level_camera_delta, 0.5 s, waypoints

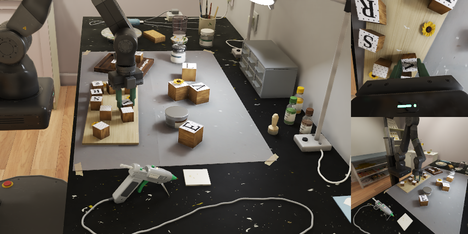R -137 723 1350, 0 100 0, 87 0 50, 37. Base. Camera 764, 2 49 87, 100 -5 0

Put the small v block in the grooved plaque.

R501490500499500500490 B500500500
